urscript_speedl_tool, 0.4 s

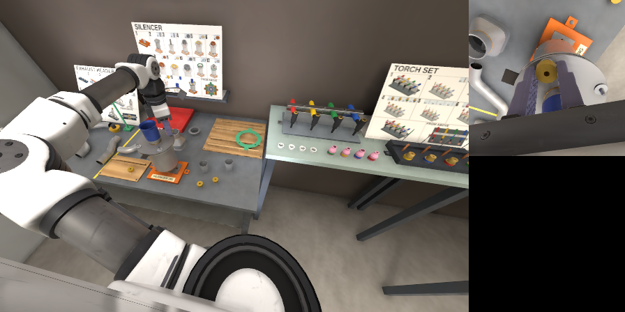R -255 397 486, -1 100 0, 47 0 -88, 24. Base. Head 11 49. Camera 610, 0 75 66, 100 0 0

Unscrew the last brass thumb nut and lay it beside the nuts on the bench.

speedl(in_tool([0.001, -0.001, 0.000, 0.00, 0.00, -1.37]), a=5)
rq_move(173)
set_base([0.000, 0.000, 0.000])
set_head([0.00, 0.00])
